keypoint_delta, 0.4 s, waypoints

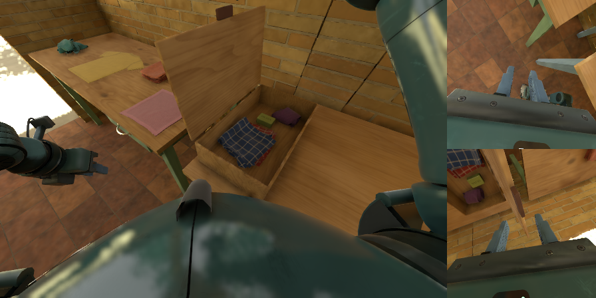R 12 46 544, 17 85 50, -79 -19 58, 50. L -354 363 206, -5 94 34, 99 0 14, 28. Base. Head -8 52. Camera 494, 0 79 61, 100 0 0

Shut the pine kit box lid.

R487499509499500501499499501 L501500501499500499499499499 B500500500
